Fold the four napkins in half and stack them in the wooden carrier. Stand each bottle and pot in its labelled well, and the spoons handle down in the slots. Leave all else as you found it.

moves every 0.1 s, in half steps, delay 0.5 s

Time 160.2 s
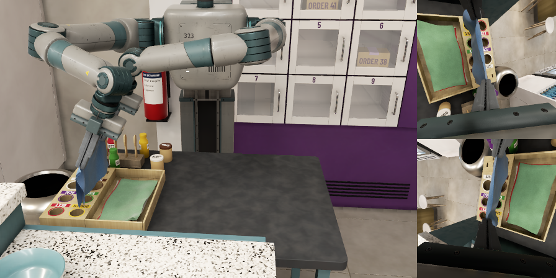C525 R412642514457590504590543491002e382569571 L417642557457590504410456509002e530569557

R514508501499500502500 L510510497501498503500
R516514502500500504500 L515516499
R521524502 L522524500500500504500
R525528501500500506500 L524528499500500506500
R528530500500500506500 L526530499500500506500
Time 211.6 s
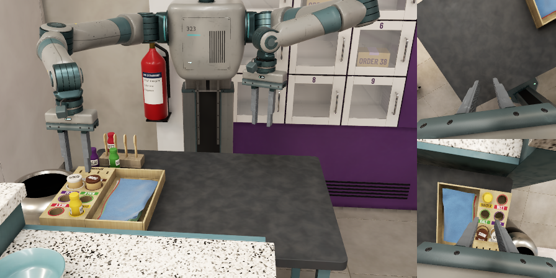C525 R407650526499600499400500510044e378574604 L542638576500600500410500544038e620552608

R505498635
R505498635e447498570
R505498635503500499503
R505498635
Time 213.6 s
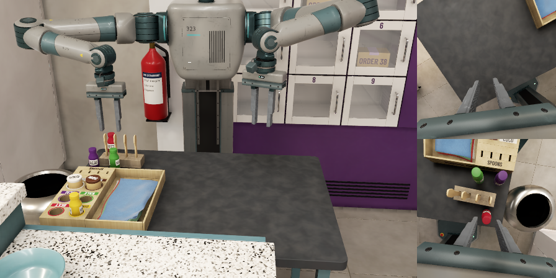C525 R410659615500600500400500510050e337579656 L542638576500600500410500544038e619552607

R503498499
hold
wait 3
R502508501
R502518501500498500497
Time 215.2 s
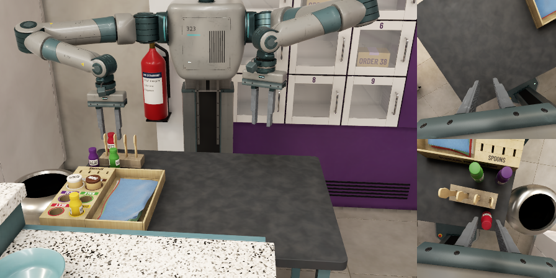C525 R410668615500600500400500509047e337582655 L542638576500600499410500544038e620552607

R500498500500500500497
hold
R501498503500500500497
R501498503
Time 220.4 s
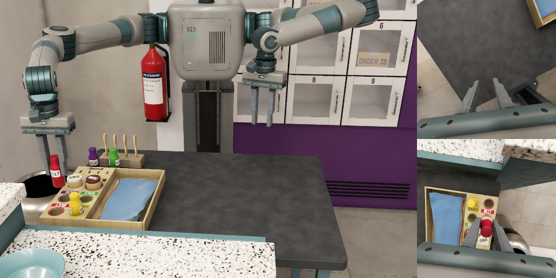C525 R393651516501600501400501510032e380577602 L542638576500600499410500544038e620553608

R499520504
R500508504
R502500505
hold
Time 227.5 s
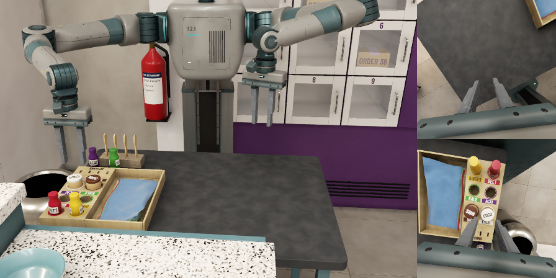C525 R397657549499600499400500510047e357580622 L542638576500600500410500544038e620552608

R511500577
R506502550
R504500527
hold
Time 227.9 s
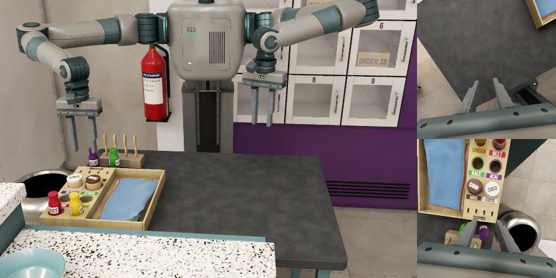C525 R400657571500600499400500510050e347580636 L542638576500600500410500544038e620553608

hold
hold
hold
hold
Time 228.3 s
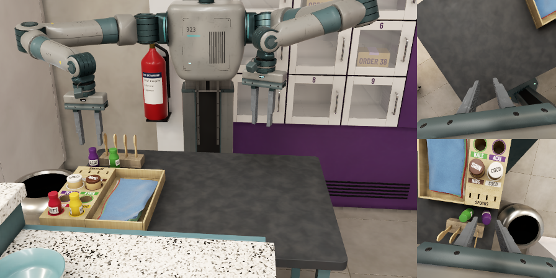C525 R401658583500600499400500510050e342580644 L542638576500600499410500544038e620553608

R503498499
R501498496
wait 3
R501508503
R503522503500500500497
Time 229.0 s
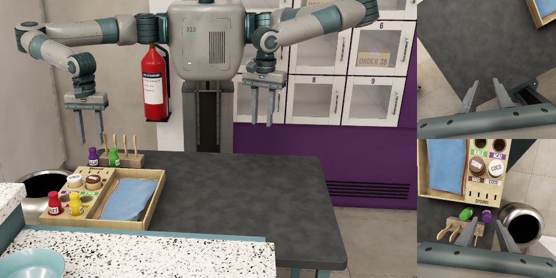C525 R401658583500600500400500510050e342581644 L542638576500600499410500544038e620553608

R503540503
R501556503
R501566503
R501568503e507520488
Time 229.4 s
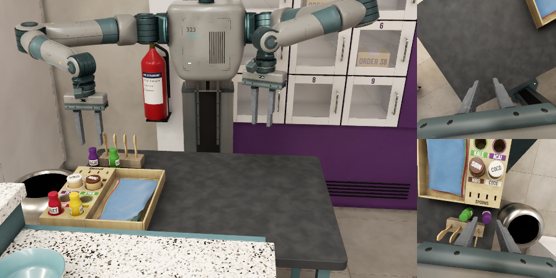C525 R401658583500600500400500510050e342581644 L542638576500600499410500544038e620553608

R501556503
R501542503
R501522503
R501510503
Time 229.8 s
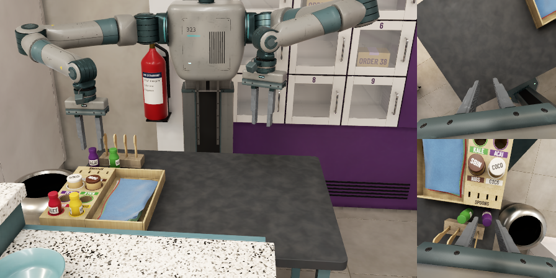C525 R401663583500600500400500510047e342583643 L542638576500600499410500544038e620553608

hold
R502498501500500500497
hold
R502498501500500500497
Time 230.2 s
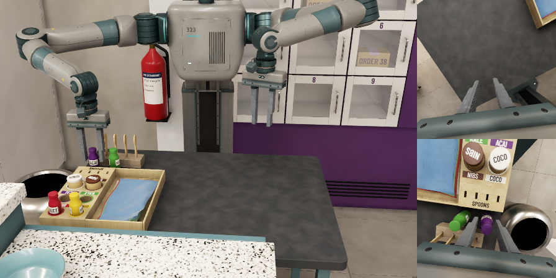C525 R401674583500600500400500510047e343586642 L542638576500600499410500544038e620553608

R501498503500500500497
R501498503500500500497
R501498503500500500497
R501498503500500500497
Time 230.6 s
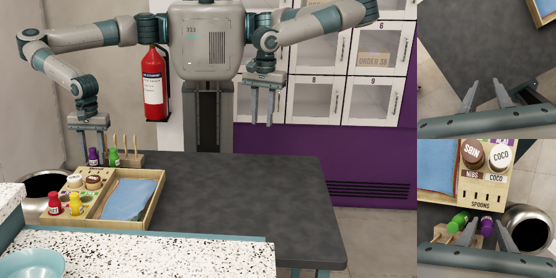C525 R401675583500600500400500510046e343587642 L542638576500600499410500544038e620553608

R501498503500500500497
R501498503500500500497
R501496503500500500497
R502496501500500500497
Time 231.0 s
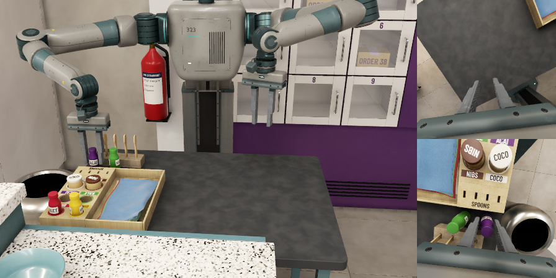C525 R401675583500600500400500510040e343587642 L542638576500600499410500544038e620553608

hold
R502498501500500500497
R501498503
hold
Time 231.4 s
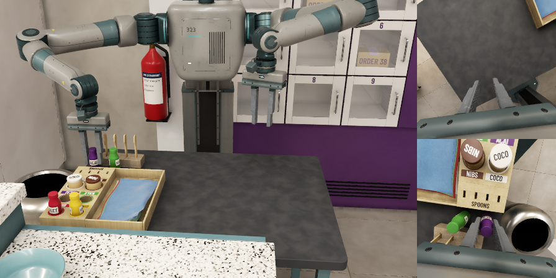C525 R401675583500600500400500510034e343587642 L542638576500600499410500544038e620553608

R501498503500500500497
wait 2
R502488501497500501500
R502476501
R501456503
R501438503
R502420501
R500408496
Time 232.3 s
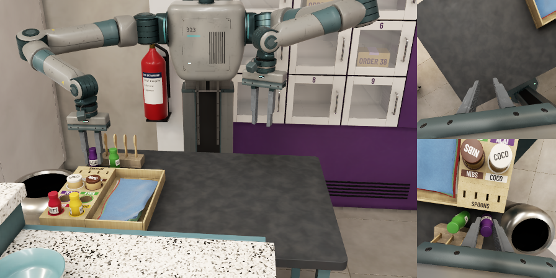C525 R401675583501600501400500510032e343587642 L542638576500600499410500544038e620553608

R499408480
R495418457500498500500e514466475
R495444431
R491468413
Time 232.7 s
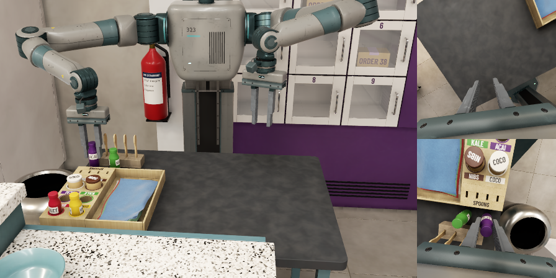C525 R401668583500600499400500510032e343585643 L542638576500600499410500544038e620553608

R491488402
R488494399
R488496399
R490496399e549498433
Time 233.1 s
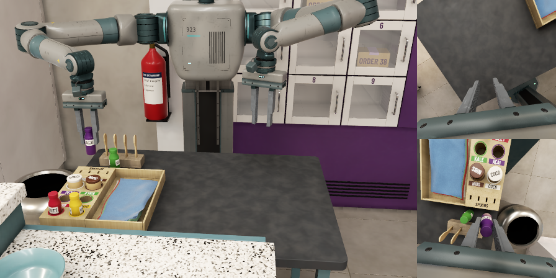C525 R401654579500600499400500509032e343580642 L542638576500600499410500544038e620553608

R490496399e554494433
R490498399
R488498399
R488500399
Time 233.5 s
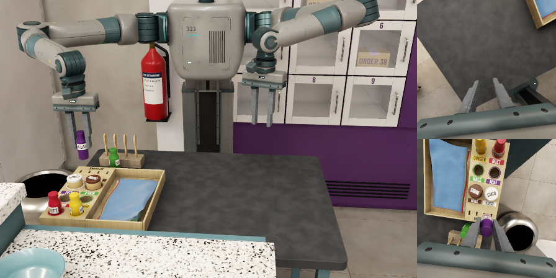C525 R399652562501600500400501509032e348578633 L542638576500600500410500544038e620552607

R488512403
R491528413
R492546437
R496554462
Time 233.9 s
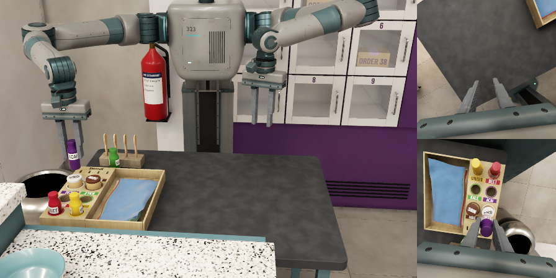C525 R397652545501600500400501509032e357577622 L542638576500600499410500544038e620553608

R497552486
R500538496
R501522503
hold
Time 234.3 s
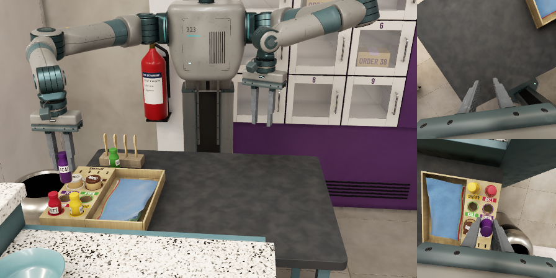C525 R395654529501600500400501509032e367580611 L542638576500600499410500544038e620553608

R501502503
hold
hold
hold
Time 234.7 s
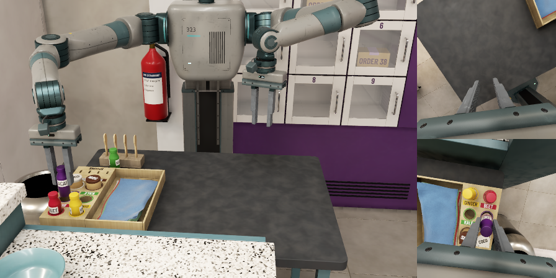C525 R394663525500600500400500509032e372584608 L542638576500600499410500544038e620553608

R501498503
R500502504
R500504504e506500496
R500504504e508498495
R500502504
R501502503
R500506504
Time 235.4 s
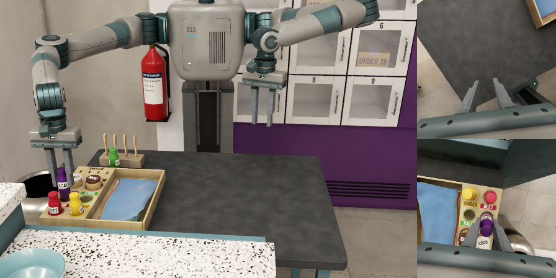C525 R394664525500600499400500509032e372585608 L542638576500600499410500544038e620553608

R501504503
R502504501
R501506503
R501508503
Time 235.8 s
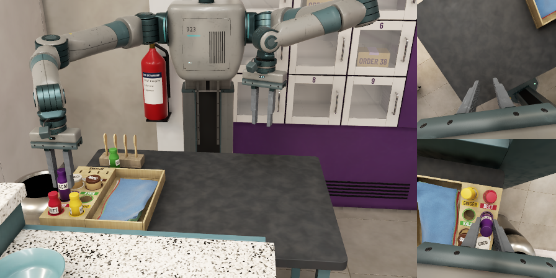C525 R394664526500600500400500509032e372585608 L542638576500600499410500544038e620552608

R501510503
R501512503
R501512503
R501512503
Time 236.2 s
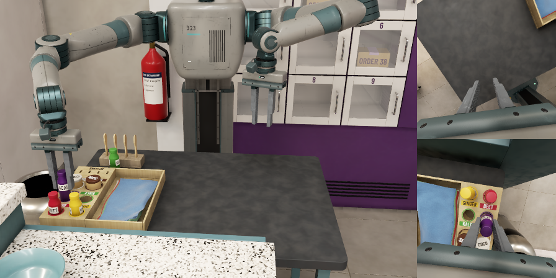C525 R394666526500600500400500509032e372585608 L542638576500600500410500544038e620552607

R499512502
R499512502
R499512502
R501510503
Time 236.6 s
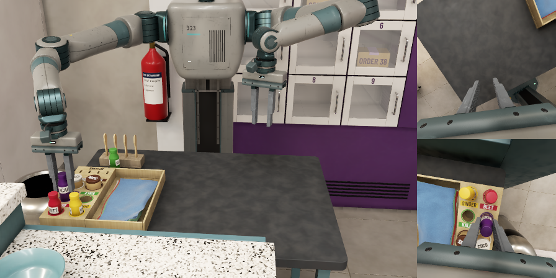C525 R394668526500600499400500509032e372587608 L542638576500600499410500544038e620552607

R501508503
R501504503
R501504503
R501502503
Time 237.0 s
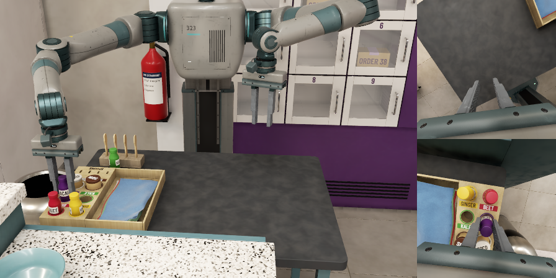C525 R394671526500600500400500509032e372588608 L542638576500600499410500544038e620552607

R501502503
R501502503
R501502503
hold
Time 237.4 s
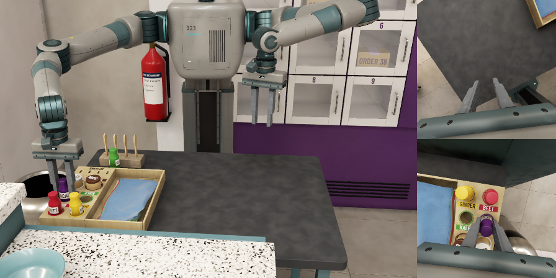C525 R394673526500600500400500509032e373589608 L542638576500600499410500544038e620552607

R501498503
hold
hold
hold
hold
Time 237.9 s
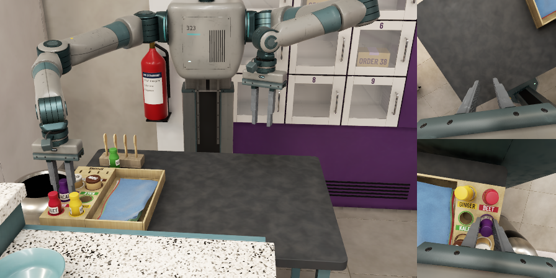C525 R394673526500600499400500509032e373589608 L542638576500600499410500544038e620552607

hold
R501498503500500500512
R501496503
R501486503502500501500
R501472503
R501448503
R502430505
R506416517
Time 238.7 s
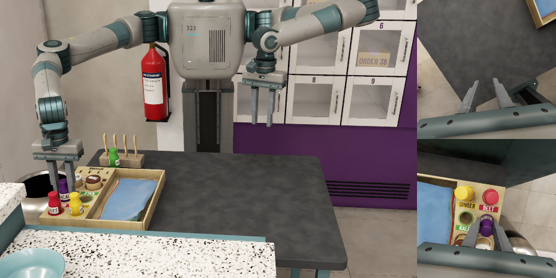C525 R394673526500600500400500509037e373589608 L542638576500600499410500544038e620552607

R514416536
R527438562e460466532
R536466585
R543488598
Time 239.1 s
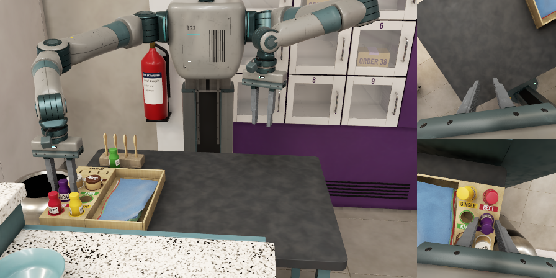C525 R394670526500600500400500509044e373588607 L542638576500600500410500544038e620552607

R546500604500500500503
R547502604
R547504606e461502539
R547504606e467500534
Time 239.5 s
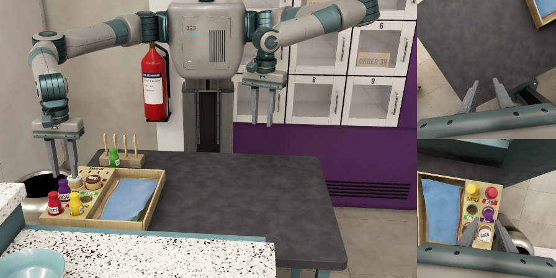C525 R396657530500600500400500509044e368582611 L542638576500600500410500544038e620552607

R547504606e471500531
R547504606503502499500e474502528
R547504604503502499503e480504524
R543504598e483504521
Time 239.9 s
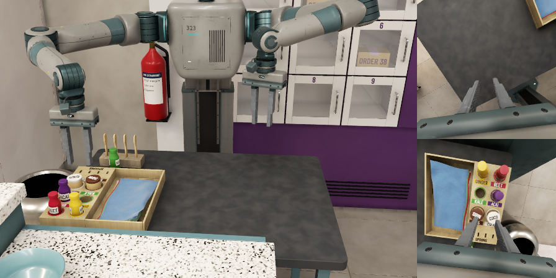C525 R403656546499600499400499509047e359580620 L542638576500600500410500544038e620552607

R539504588e487502516
R531502570
R523500552
R514500531
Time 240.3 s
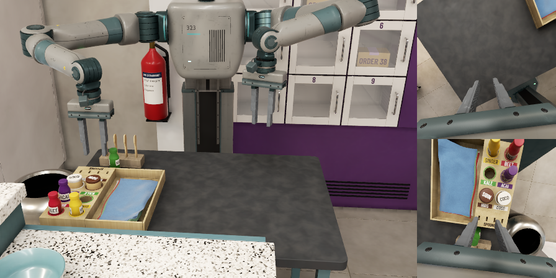C525 R411657563499600499400499509047e353580626 L542638576500600500410500544038e620552607

hold
hold
hold
hold
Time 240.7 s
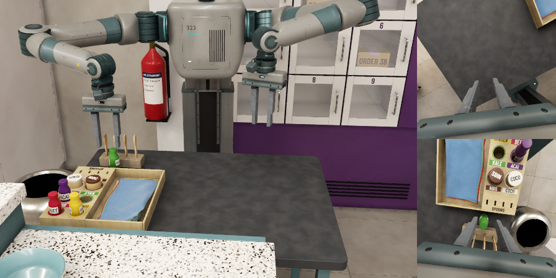C525 R417657578499600499400499510050e350580630 L542638576500600499410500544038e620552607

R502508501500500500497
R502520501501498498500
R502540501
R502556501
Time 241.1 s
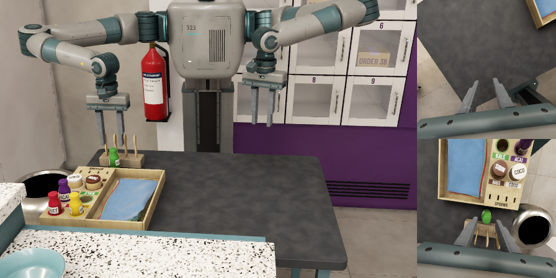C525 R419658582499600500400499510050e350580631 L542638576500600500410500544038e619552607

R501566503
R501568503
R501556503
R501542503
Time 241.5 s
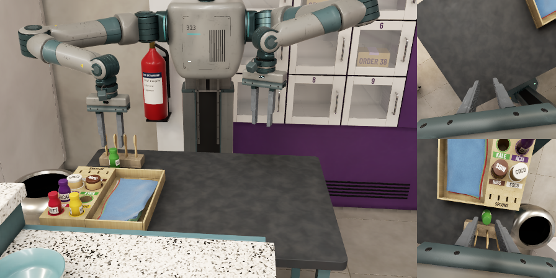C525 R419660582500600500400500509047e350581631 L542638576500600499410500544038e619552607

R502524501
hold
hold
R499498502500500500497
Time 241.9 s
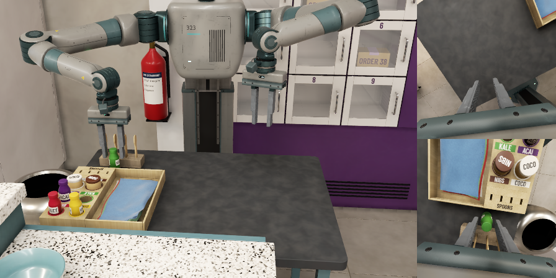C525 R419671582500600501400500509047e351586630 L542638576500600499410500544038e620552607

hold
R501498503500500500497
R501498503
R501498503498500499497
